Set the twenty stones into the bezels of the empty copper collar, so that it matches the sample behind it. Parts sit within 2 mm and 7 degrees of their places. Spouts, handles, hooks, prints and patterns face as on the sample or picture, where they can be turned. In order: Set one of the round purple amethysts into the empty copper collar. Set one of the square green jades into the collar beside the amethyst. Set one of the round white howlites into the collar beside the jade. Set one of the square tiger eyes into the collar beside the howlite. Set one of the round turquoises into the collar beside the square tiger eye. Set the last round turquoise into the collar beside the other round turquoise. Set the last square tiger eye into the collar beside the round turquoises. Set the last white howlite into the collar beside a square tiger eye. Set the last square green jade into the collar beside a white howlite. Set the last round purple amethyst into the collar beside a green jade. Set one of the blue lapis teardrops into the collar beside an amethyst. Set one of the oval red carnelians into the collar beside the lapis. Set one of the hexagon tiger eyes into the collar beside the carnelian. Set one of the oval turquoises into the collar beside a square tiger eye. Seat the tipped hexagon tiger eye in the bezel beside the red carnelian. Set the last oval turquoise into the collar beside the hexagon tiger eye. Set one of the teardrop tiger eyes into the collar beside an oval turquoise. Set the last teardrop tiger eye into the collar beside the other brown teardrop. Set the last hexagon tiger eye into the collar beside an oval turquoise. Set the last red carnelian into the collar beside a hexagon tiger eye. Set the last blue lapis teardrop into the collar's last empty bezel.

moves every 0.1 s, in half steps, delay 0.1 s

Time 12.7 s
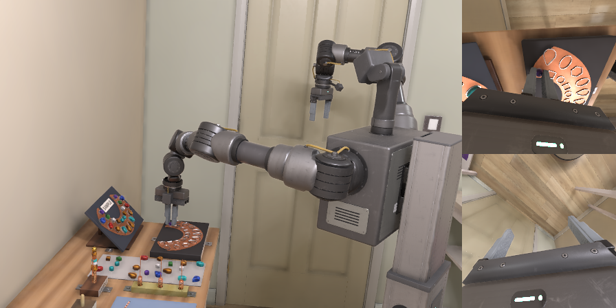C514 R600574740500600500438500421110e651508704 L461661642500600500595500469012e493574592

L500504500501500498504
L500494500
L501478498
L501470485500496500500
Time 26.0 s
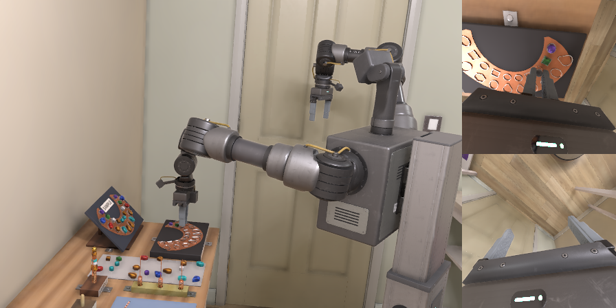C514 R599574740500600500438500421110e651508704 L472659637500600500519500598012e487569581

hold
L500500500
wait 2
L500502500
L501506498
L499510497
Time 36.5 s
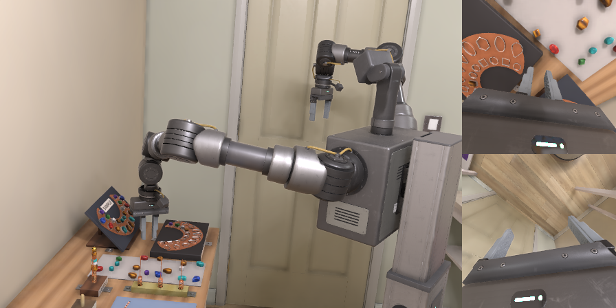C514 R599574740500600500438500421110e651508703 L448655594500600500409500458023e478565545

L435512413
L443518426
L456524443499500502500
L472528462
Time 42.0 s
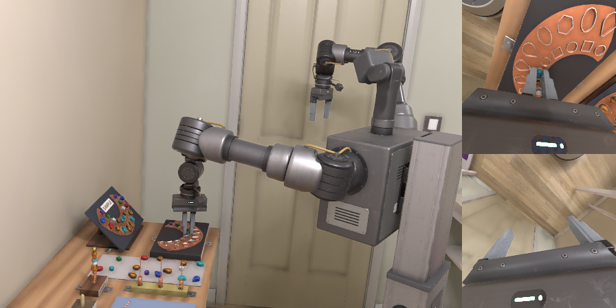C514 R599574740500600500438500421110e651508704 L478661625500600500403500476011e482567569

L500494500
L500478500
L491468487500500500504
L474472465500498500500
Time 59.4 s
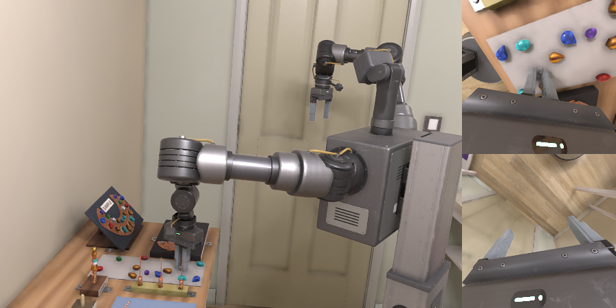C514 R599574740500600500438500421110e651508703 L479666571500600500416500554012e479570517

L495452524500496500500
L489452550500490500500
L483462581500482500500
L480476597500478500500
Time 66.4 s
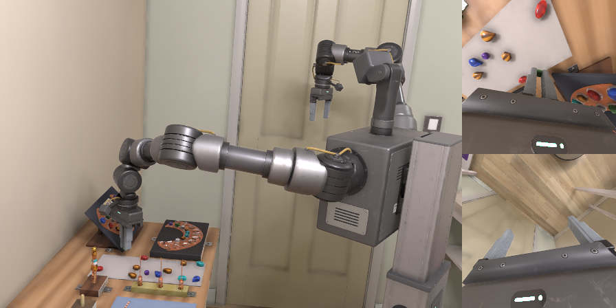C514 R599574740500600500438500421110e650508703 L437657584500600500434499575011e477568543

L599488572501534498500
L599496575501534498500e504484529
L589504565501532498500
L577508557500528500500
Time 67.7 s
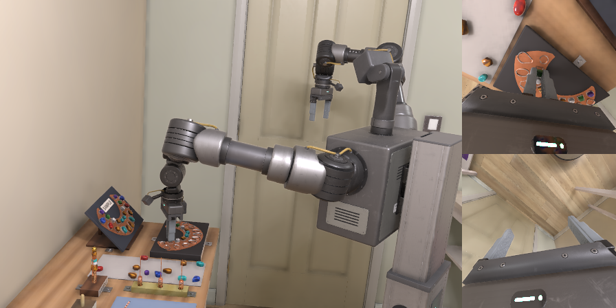C514 R599574740500600500438500421110e651508703 L466659605500600501464500593011e478565550

L498504499
L498508499
L500510500
L500508500
L500508500
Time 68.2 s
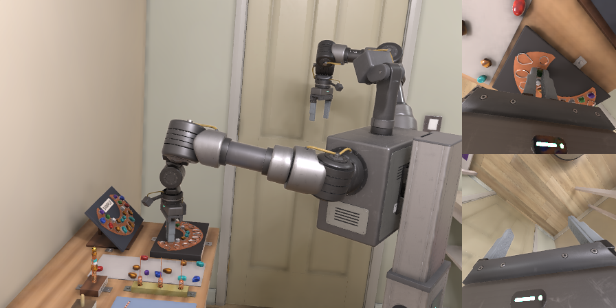C514 R599574740500600500438500421110e651508703 L465660605500600501464500593011e478566550

L501508498
L501506498
hold
hold
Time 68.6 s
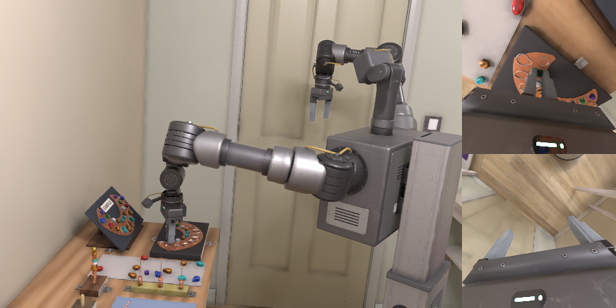C514 R599574740500600500438500421110e651508703 L466661605500600501464499593011e478567550

L500504500498500499510
L500504500498500499504
L500496500
L501478498
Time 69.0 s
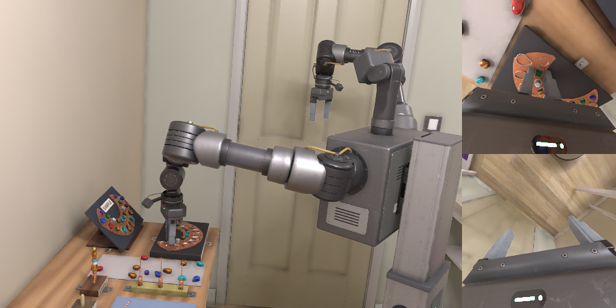C514 R599574740500600500438500421110e651508703 L466661605500600500464500593021e478567551

L497468483500500500506
L490472455500498500500
L482482422500496500500e497484428
L473490394500494500500e500486404
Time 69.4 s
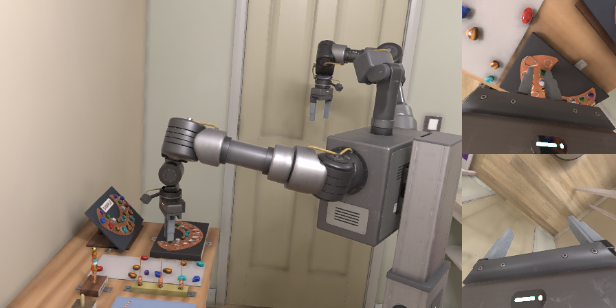C514 R600575740500600500438500421110e651508703 L464657600500600500464500593023e478564547

L470496379500492500500
L470504374500492500500
L471512381500492500500
L476518397500494500500
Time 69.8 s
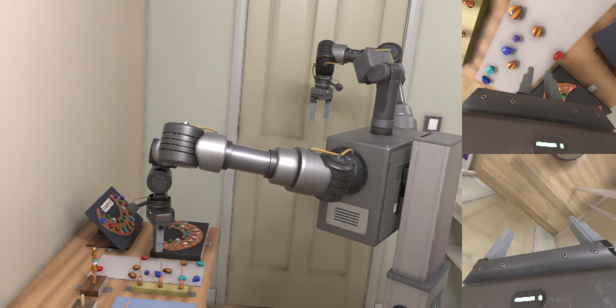C514 R599574740500600500438500421110e651508703 L458656576500600500459500591023e478563527

L481524420
L487526449499496502500
L492524474
hold
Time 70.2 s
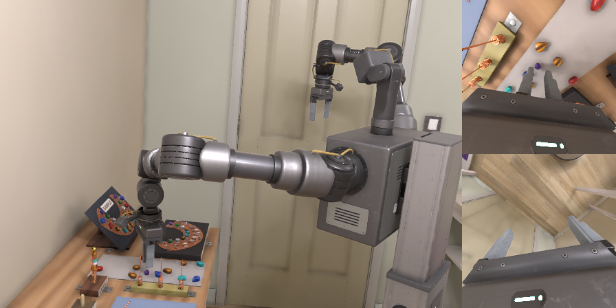C514 R599574740500600500438500421110e651508703 L455661562500600500456500590023e481567513

hold
hold
L500500500
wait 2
L500510500501476498500
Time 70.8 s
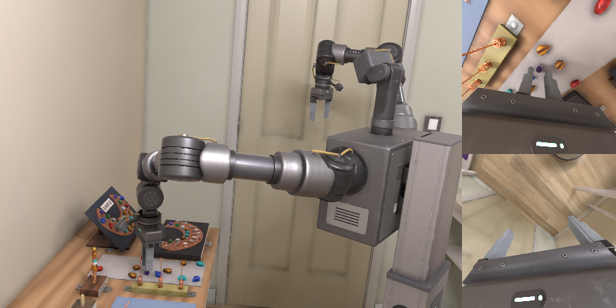C514 R599574740500600500438500421110e651508703 L455662561499600500456500590023e481568512

L502518501501454498500
L500520500500454500500e497510505
L500516500500468500500
L500508500500484500500
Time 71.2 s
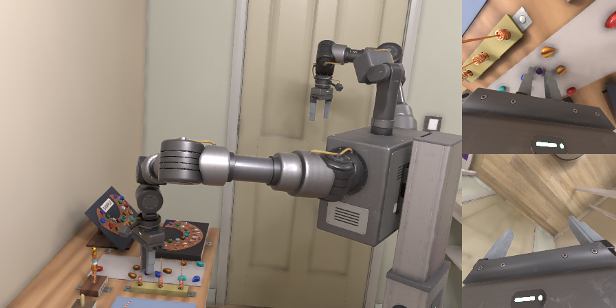C514 R599574740500600500438500421110e651508703 L455665561500600500437500578023e480570513

L500504500500494500477
hold
hold
hold
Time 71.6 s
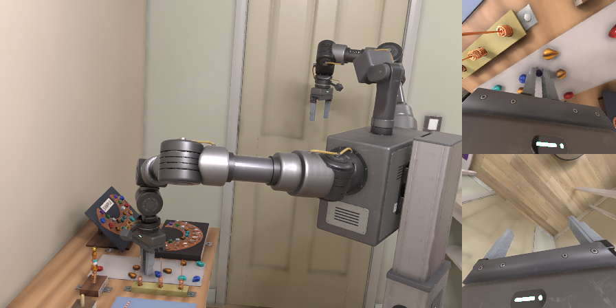C514 R599574740500600500438500421110e651508704 L455666562500600500431500573012e480570513

hold
hold
L502484501
L502466505
L504452529500502500500
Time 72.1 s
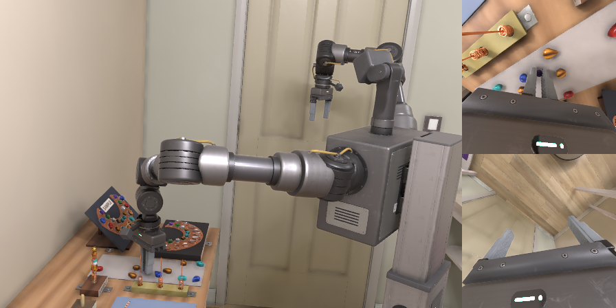C514 R599574740500600500438500421110e651508704 L455664562500600500432500573011e480570513

L506450556500506500500
L510460589500508500500
L512474613500510500500
L514490622498510499500e488486612
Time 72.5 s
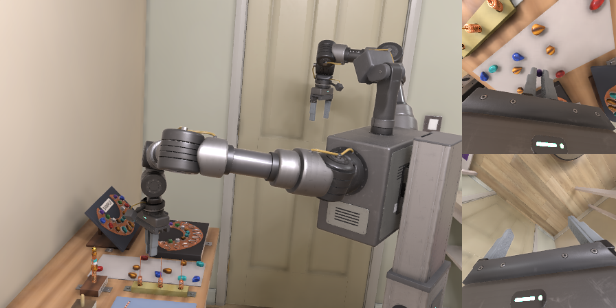C514 R599574740500600500438500421110e651508704 L456656574500600500435500576011e479565520

L512498621500510500500e494490615
L512504608500510500500
L510508589502508501500
L508510562502506501500
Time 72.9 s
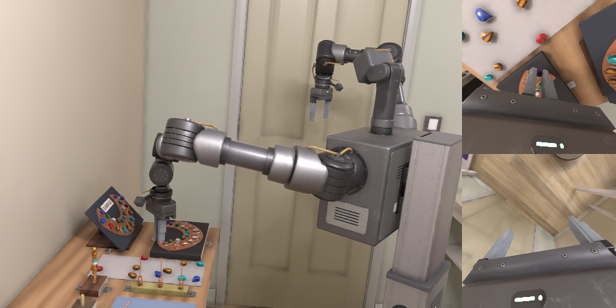C514 R599574740500600500438500421110e651508704 L459656597500600499440501580011e478564542

L504510538
L503512517
L500514504
hold
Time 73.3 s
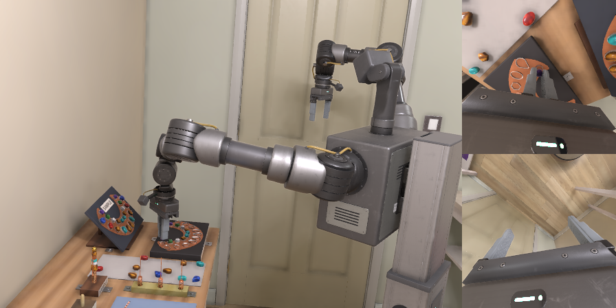C514 R599574740500600500438500421110e651508704 L460658604500600500441500581011e478565550

L498504499
hold
hold
hold
L501504498500496500500
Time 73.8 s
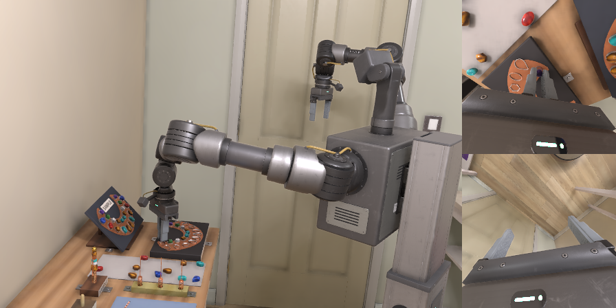C514 R599574740500600500438500421110e651508704 L459659604500600500441500581011e478566551

L501506498498492499500
L501508498498492499500
L502510501500496500500
L500510500
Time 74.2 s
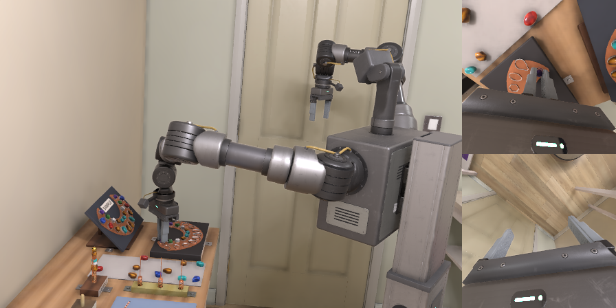C514 R599574740500600500438500421110e651508704 L459660604500600499438501578011e478567551

L500508500
L500504500
hold
L500504500
hold
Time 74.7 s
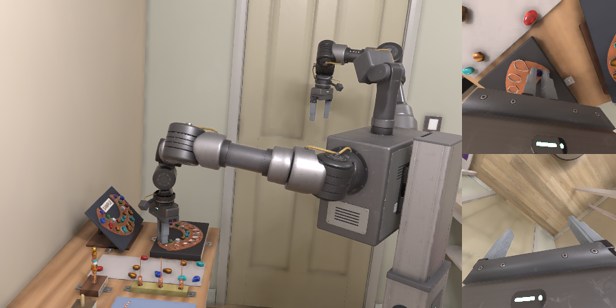C514 R599574740500600500438500421110e651508704 L460661604500600500438500578011e478568551

hold
L500504500500500500510
L500504500500500500504
L500496500
L500478500
L509468486500498500506
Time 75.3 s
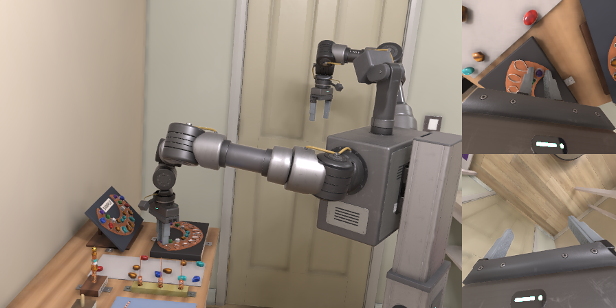C514 R599574740500600500438500421110e651508704 L460661604500600500438500578015e478568551

L525472463500496500500
L542484436500492500500e497484423
L558490412500488500500e500488404
L567496399500488500500e504496395
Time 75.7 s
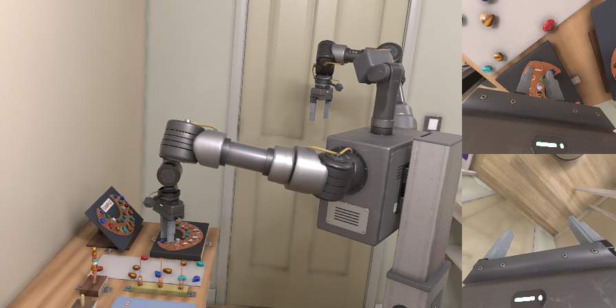C514 R599575740500600500438500421110e651508704 L465656596500600500435500576027e478565543

L571498394500488500500e509502393
L571502394499486497500
L571504394499486497500
L567512402498488499500
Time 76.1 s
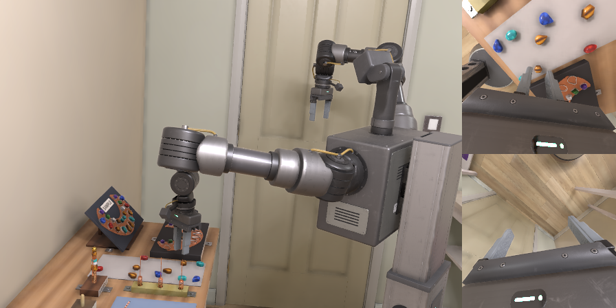C514 R599574740500600500438500421110e651508703 L479656575500600500428500570027e479565521

L560520413500488500500
L546526433
L530528457499494497500
L515522478
